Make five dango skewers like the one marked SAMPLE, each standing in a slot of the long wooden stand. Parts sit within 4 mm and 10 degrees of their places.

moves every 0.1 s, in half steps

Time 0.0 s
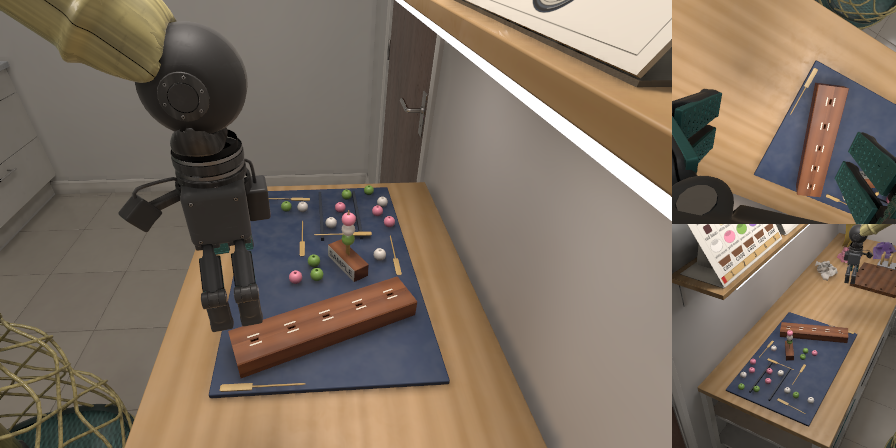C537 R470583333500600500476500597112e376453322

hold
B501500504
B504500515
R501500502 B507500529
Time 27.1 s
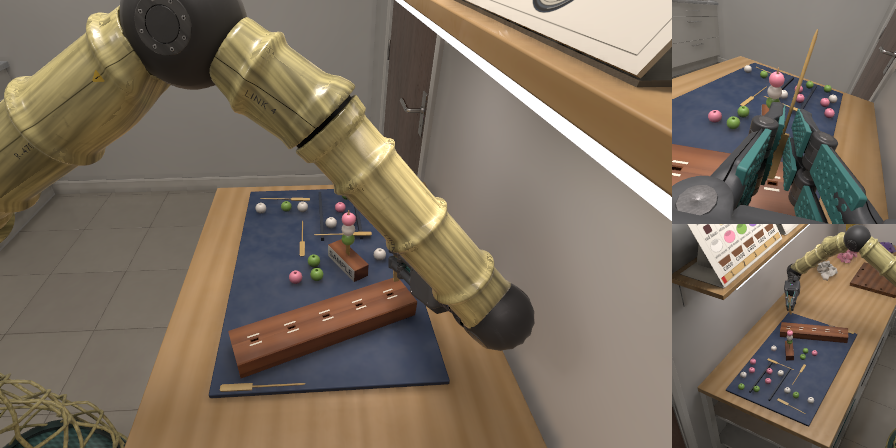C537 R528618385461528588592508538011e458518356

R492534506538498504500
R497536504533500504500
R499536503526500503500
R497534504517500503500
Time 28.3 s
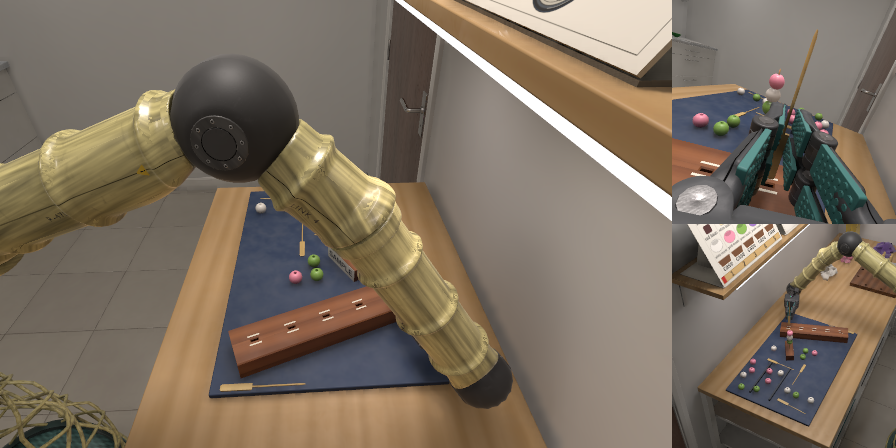C537 R529631386459500591591500541011e466532343

R496514511507500501500
R497516508
R498516505
R498516505
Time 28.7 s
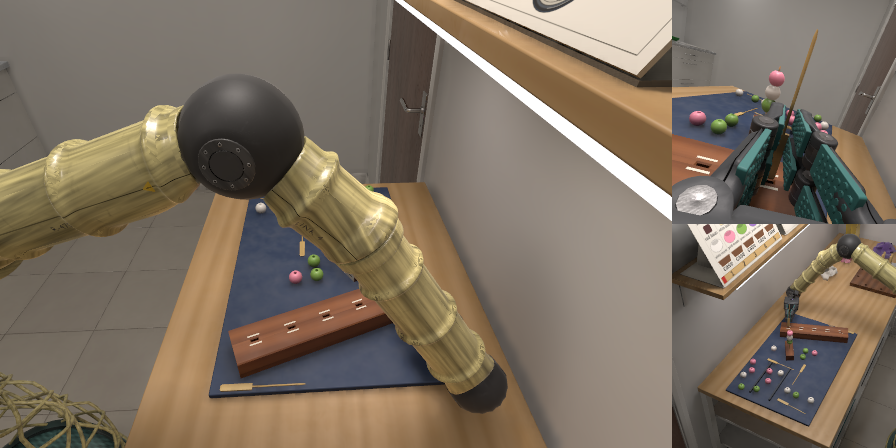C537 R529634387460497592592499540011e467536341

R496516506
R495522504
R495530504
R497530504
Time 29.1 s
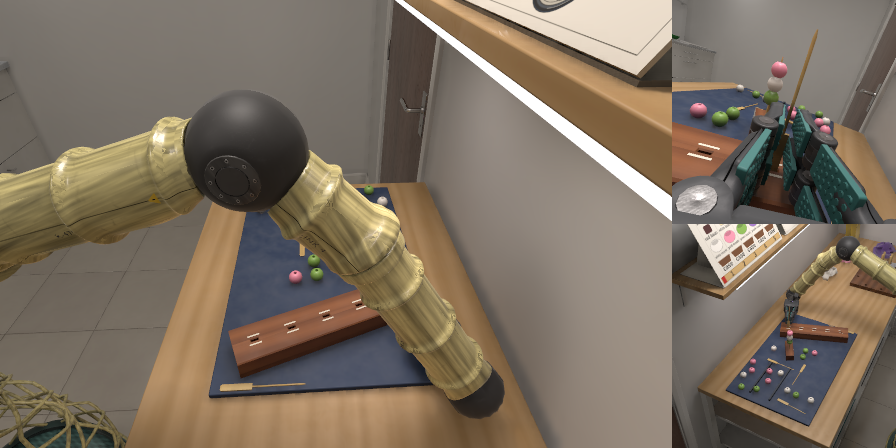C537 R529639387460497592592499540011e469540340

R497522504
R495512504
hold
hold
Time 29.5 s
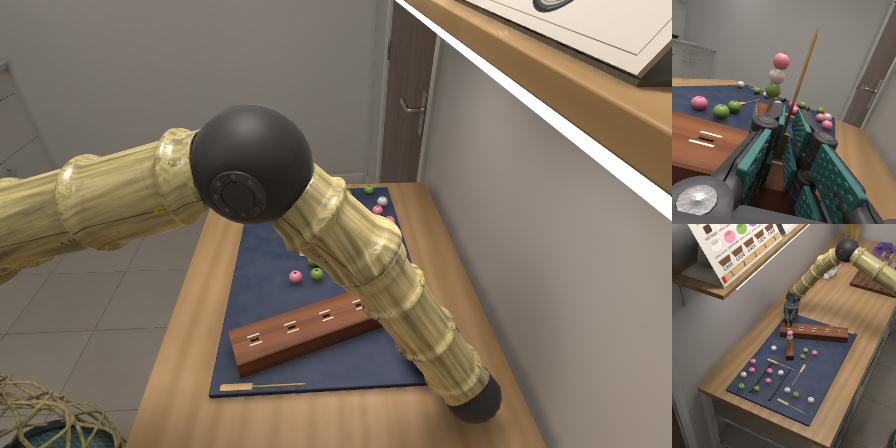C537 R529641387460497592592499540011e470542340

R497502504500498500523
hold
R495500504
hold
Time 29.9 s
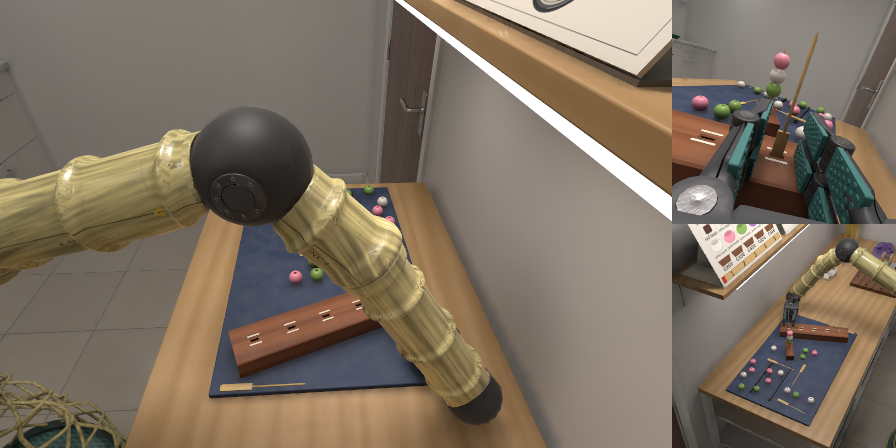C537 R529642387460497591592499540034e470543339

R495498504
R499486498
R501468493499498498500
R498440496496498495500
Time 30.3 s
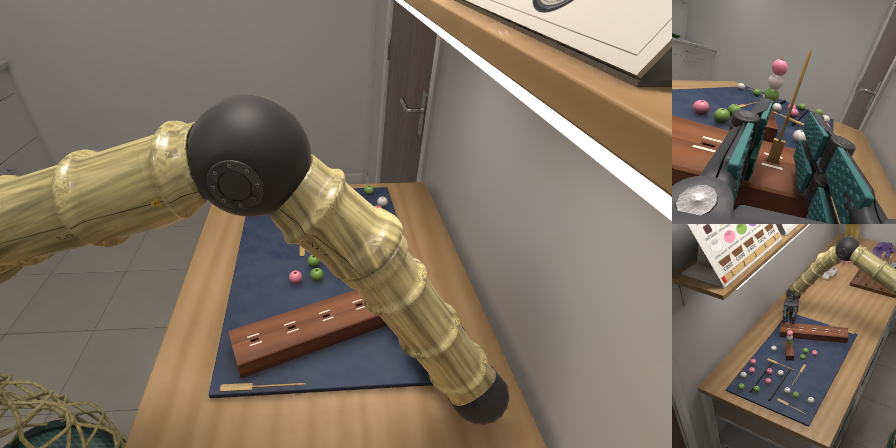C537 R530637385460498591591499540034e469540340

R495418503494498492500
R492410511490498480500
R490414516486498471500e497492521
R488420521482496467500
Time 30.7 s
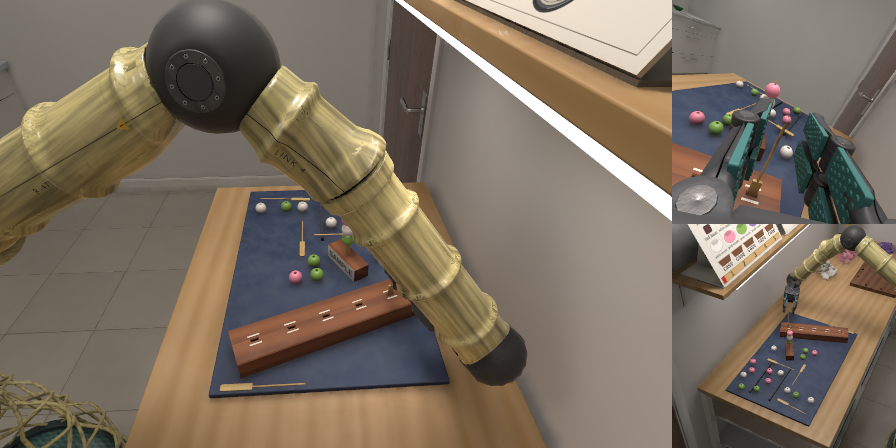C537 R529619386460513591590487541034e460521348

R488428526480494468500
R488434530481492469500
R487438533481492469500
R489444541480492468500
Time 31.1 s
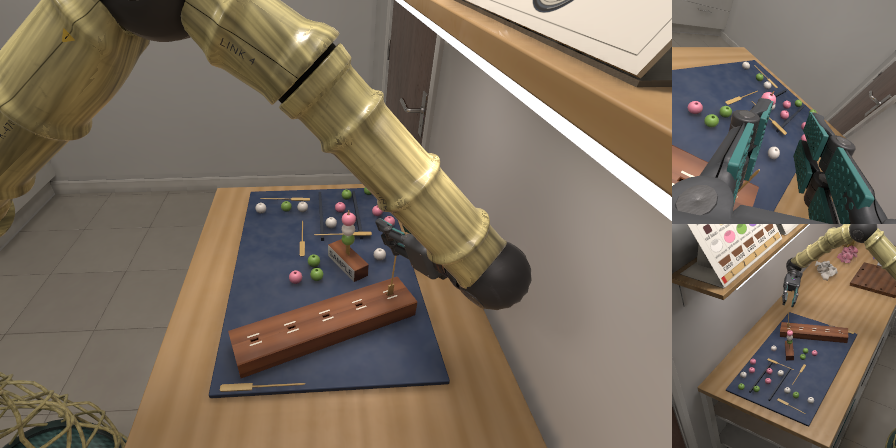C537 R526604391462535586583473548034e447504359

R487450546480490468500
R484458554481488469500e510520548
R484470559480488472500e511524555
R484486563480488472500e512526556
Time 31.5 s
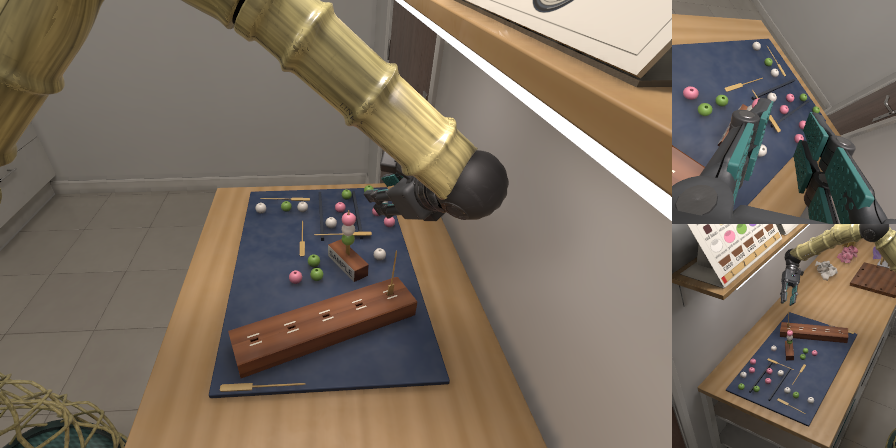C537 R521595403466556576571463560034e435494374

R485498565480486472500e508526558
R487510564480486472500e504524563
R491522560478484473500e497524568
R495532558479484475500e491522573
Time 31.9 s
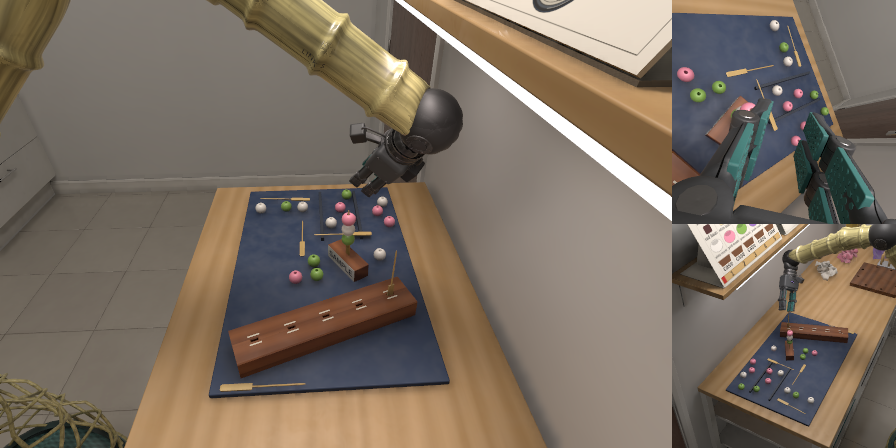C537 R515595418473574561554459573034e427493389

R498540555480484477506e479518577
R498550550478482477500
R485544552478482477500
R474534557477482476500
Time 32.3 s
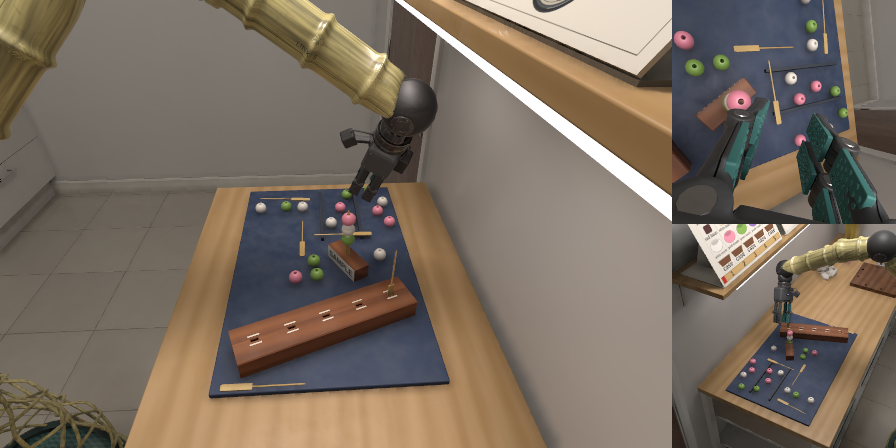C537 R515605428478585548540463584040e421496406

R468534553475480476500
R467540551473478477500e461534585
R474546548474478479500e468544585
R483554544475478481500e474550579
